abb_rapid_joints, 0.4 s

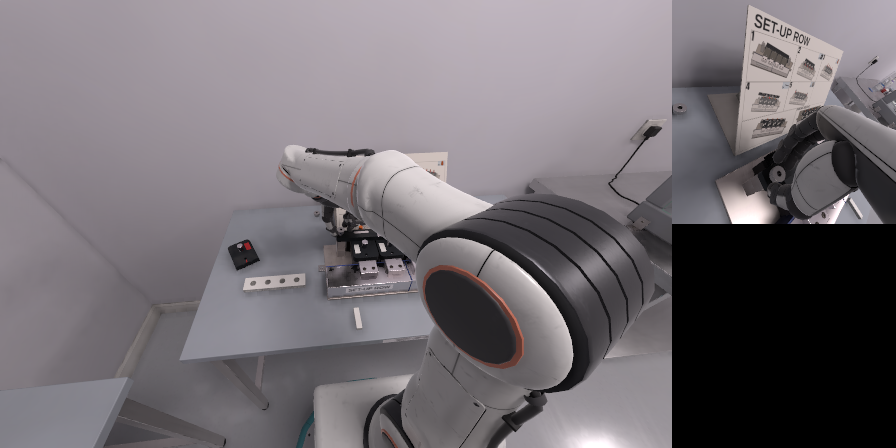R joints -23 1 109 -63 82 72, 553 75 958, -2 0 -100, 53 -85 -1, 30, tips 21 41 176, 34 92 178, 9 92 178, -14 57 94, -31 56 83. Torso joints 383. Base. Head -6 42. Camera 24 148 1457, 74 -8 -67, -10 -99 0
MoveAbsJ [-23.4,1.1,109.3,-62.7,81.9,71.6], vmax, fine, tool0;
g_MoveTo 30.0;
Set_thumb [20.9,40.8,176.3];
Set_index [33.8,91.7,177.6];
Set_middle [9.3,92.3,177.7];
Set_ring [-13.8,57.4,93.6];
Set_little [-30.8,56.2,83.3];
Set_torso [383.4];
Set_base [0.0,0.0,0.0];
Set_head [-6.0,42.0];

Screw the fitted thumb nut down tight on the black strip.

MoveAbsJ [-15.9,-10.2,120.9,-44.5,49.5,41.3], vmax, fine, tool0;
g_MoveTo 30.4;
Set_thumb [21.1,40.8,176.3];
Set_index [33.1,91.9,177.6];
Set_middle [8.5,93.1,177.8];
Set_ring [-13.8,57.4,92.9];
Set_little [-29.9,55.2,84.8];
Set_base [-0.2,0.0,0.0];
